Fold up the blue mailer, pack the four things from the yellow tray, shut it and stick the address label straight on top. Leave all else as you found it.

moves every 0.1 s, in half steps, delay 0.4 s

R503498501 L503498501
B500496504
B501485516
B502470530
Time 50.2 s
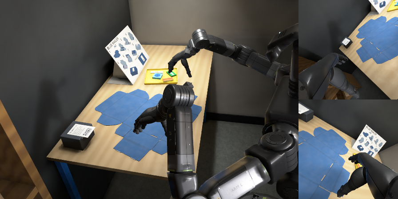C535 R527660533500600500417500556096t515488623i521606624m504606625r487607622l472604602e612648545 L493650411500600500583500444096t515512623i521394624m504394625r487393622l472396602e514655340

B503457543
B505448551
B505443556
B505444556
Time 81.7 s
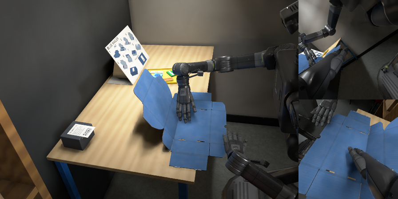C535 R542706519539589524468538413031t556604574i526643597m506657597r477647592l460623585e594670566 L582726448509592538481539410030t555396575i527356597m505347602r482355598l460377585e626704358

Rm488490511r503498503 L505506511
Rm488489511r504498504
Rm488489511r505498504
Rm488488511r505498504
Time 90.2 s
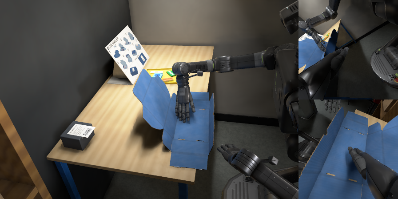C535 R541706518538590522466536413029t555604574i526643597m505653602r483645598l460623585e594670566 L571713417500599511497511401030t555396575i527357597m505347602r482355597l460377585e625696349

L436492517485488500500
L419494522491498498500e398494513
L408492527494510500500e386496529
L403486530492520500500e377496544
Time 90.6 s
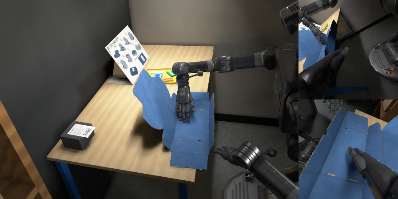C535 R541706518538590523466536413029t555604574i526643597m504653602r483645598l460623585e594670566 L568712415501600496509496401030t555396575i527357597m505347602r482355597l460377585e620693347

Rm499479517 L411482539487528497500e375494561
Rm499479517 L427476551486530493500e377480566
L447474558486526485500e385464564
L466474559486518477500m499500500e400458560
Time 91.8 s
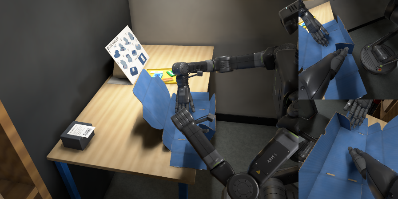C535 R541706518538590522466536413029t555604574i526643597m505653602r483645597l460623585e594670566 L539702438525593472483476404029t555396575i526357598m504348603r482355598l460377585e560681371

L491464498509500504500
L479434491517500510500i501500500
L471436483525498514500
Rm498478519 L470462473529496517500
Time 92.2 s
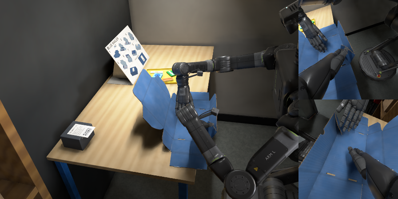C535 R541706518538590522466536413029t555604574i526643597m505654601r482645597l460623585e594670566 L547701447530592475483479404030t555396575i526357597m504346602r482355598l460377585e559679372

L473490455528490519500
L479508439525482522500e571504419
Rm497478519 L485516428518476522500e588498410
L485516423516474521500
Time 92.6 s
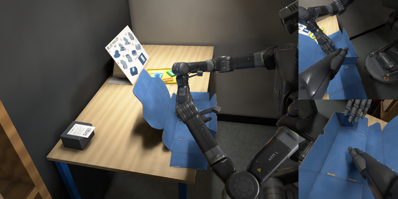C535 R541706518538590522466536413029t555604574i526643597m505654601r482645597l460623585e594670566 L543691445525596485485489402030t555396575i527357596m504346602r482355598l460377585e559676369

L475516422515474519500
L459520426514476515500
L439528442515482508500
L421540459513488503500
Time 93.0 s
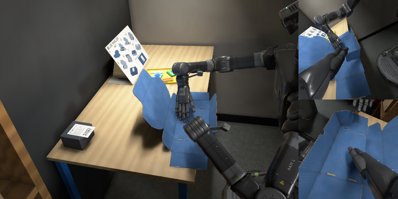C535 R541706518538590522466536413029t555604574i526643597m504653602r482645597l460623585e594670566 L537692432508599507499507400030t555396575i527357596m504346602r482355598l460377585e572676353

Rm499479518 L410550473511494501500
L407552484509496502500
L407552494506496500500
L408550504504496501500
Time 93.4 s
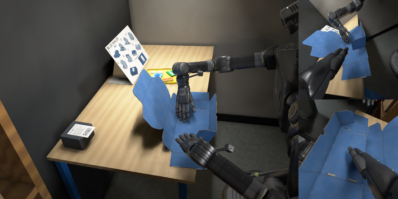C535 R541706518538590523466536413029t555604574i526643597m503653602r482645597l460623585e594670566 L527697419497598519513519403030t555396575i527357596m504346602r482355598l460377585e587671340

L420544532
L440536562
L483522581
L527508584496498501500
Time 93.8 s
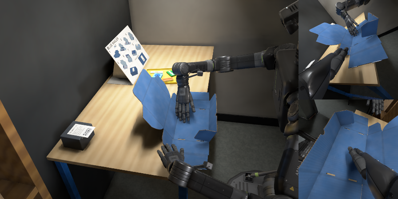C535 R541706518538590522466536413029t555604574i526643597m504653602r482645597l460623585e594670566 L507708415497597525517526405030t555396575i527357596m504346602r482355598l460377585e581680349

L569494558492494500500
Rm498479517 L593486529485490498500i500501501
L604482517480484495500
Rm498479517 L606482523478480494500i500500501
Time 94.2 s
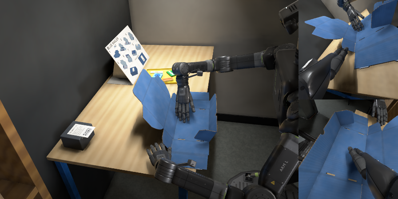C535 R541706518538590522466536413029t555604574i526643597m505653602r482645597l460623585e594670566 L498715426496597526517526405030t555396575i527357596m504346602r482355598l460377585e571685362

L595482528473480493500i501499500
L582484534470480489500
L562484545474480488500i503499499
L547488560476480488500i502501501
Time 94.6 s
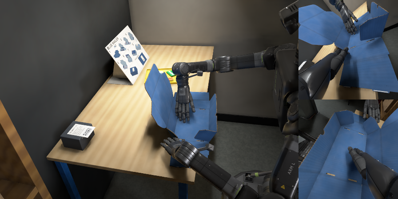C535 R541706518538590522466536413029t555604574i526643597m505653602r482645597l460623585e594670566 L515713434497599515525516404029t555396575i526358597m504346602r482355598l460377585e578685355

L529492571480480489500i502502502
Rm498479518r501500500 L514494575485480492500i500500499m501503503e440516585
L491492573488482493500t503501500e442506584
L475492561490488494500m501501500
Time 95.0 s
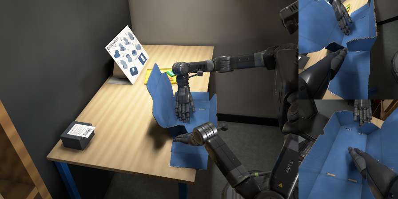C535 R541706518538590522466536413029t555604574i526643597m504653602r482645597l460623585e594670566 L532710440502600496540496408029t553395574i526357598m504346602r482355598l460377585e576683355

Rm498479518 L479494539493494496500m501498497
L490492515498498499500m500497496r500499499
L493464498505504503500t499500500
L492434488510510508500m500499499
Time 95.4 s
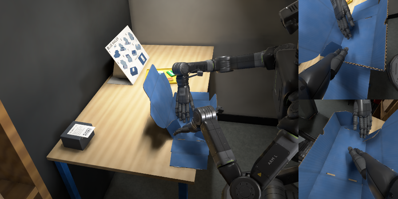C535 R541706518538590522466536413029t555604574i526643597m504654602r483645597l460623585e594670566 L535708455511598485554481418028t556396574i527357597m504350606r482356598l460377585e564687372

L511428472517516510500
Rr499499501 L532448456522520511500
L537470438523524510500m500499500e561500411
Rm497478519 L528486426521526509500e579498400
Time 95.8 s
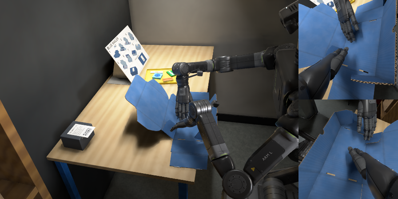C535 R541706518538590522466536413029t555604574i526643597m505654601r483645597l460623585e594670566 L532703458510598485553482417029t555396574i527357597m505347602r482355597l460377585e560686378

L510496412519526507500e586478398
L494500402516526506500m500499499e587462400
L495506398516524504500m500499498e590454410
L505510403515518502500e592460426
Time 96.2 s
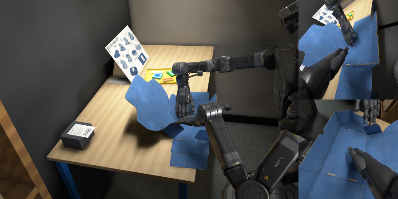C535 R541706518538590522466536413029t555604574i526643597m504654602r482645597l460623585e594670566 L537693448501600499541499409030t555396574i527357597m505346602r482355597l460377585e566683365

Rm498479518r500500501 L523516423513510503500e594496456
L541526445511502501500m500499498e595546491
Rr501500500 L555534458509498502500m500498497e603564507
Rr500501499 L568542461509496502500e622562515
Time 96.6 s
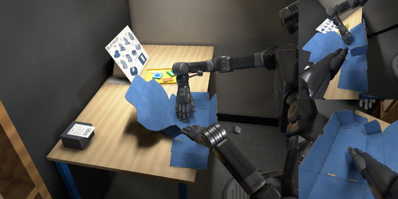C535 R541706518538590522466536413029t555604574i526643597m504653602r482645597l460623585e594670566 L537693428497599512523513404030t555396574i527357597m505347602r482355597l460377585e584676345

L572542466506494500500m500497497
L547528481
Rm499479518 Lm500497496
Rr500501498
